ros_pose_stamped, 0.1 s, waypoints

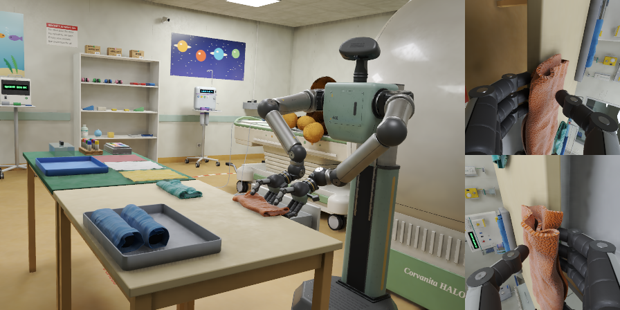R 611 1 819, 90 1 -44, -44 0 -90, 31, tips 0 -27 145, 23 22 147, 0 22 146, -23 22 147. L 606 148 816, 89 0 -46, 46 -1 89, 31, tips 0 27 145, 23 -22 147, 0 -22 147, -23 -22 147. Base. Camera 1578 1318 1233, -53 -83 -15, -85 53 5
right_pose: {position: {x: 0.6111, y: 0.0007, z: 0.8191}, orientation: {x: -0.600, y: 0.600, z: -0.371, w: 0.377}}
right_gripper: {position: 0.0313}
right_thumb: {thumb_x: 0.0000, thumb_y: -0.0273, thumb_z: 0.1451}
right_index: {index_x: 0.0230, index_y: 0.0219, index_z: 0.1467}
right_middle: {middle_x: 0.0000, middle_y: 0.0218, middle_z: 0.1463}
right_ring: {ring_x: -0.0230, ring_y: 0.0223, ring_z: 0.1465}
left_pose: {position: {x: 0.6065, y: 0.1485, z: 0.8156}, orientation: {x: 0.607, y: 0.602, z: 0.369, w: 0.364}}
left_gripper: {position: 0.0310}
left_thumb: {thumb_x: 0.0000, thumb_y: 0.0266, thumb_z: 0.1451}
left_index: {index_x: 0.0230, index_y: -0.0221, index_z: 0.1466}
left_middle: {middle_x: 0.0000, middle_y: -0.0220, middle_z: 0.1467}
left_ring: {ring_x: -0.0230, ring_y: -0.0223, ring_z: 0.1468}
base: {forward: 0.0000, left: 0.0000, turn_left: 0.000}

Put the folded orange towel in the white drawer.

right_pose: {position: {x: 0.6095, y: 0.0004, z: 0.8172}, orientation: {x: -0.600, y: 0.599, z: -0.371, w: 0.379}}
right_gripper: {position: 0.0233}
right_thumb: {thumb_x: 0.0000, thumb_y: -0.0223, thumb_z: 0.1451}
right_index: {index_x: 0.0230, index_y: 0.0169, index_z: 0.1467}
right_middle: {middle_x: 0.0000, middle_y: 0.0178, middle_z: 0.1463}
right_ring: {ring_x: -0.0230, ring_y: 0.0173, ring_z: 0.1465}
left_pose: {position: {x: 0.6047, y: 0.1486, z: 0.8132}, orientation: {x: 0.607, y: 0.602, z: 0.368, w: 0.364}}
left_gripper: {position: 0.0220}
left_thumb: {thumb_x: 0.0000, thumb_y: 0.0216, thumb_z: 0.1451}
left_index: {index_x: 0.0230, index_y: -0.0171, index_z: 0.1466}
left_middle: {middle_x: 0.0000, middle_y: -0.0170, middle_z: 0.1467}
left_ring: {ring_x: -0.0230, ring_y: -0.0173, ring_z: 0.1468}
base: {forward: -0.0003, left: 0.0000, turn_left: 0.000}
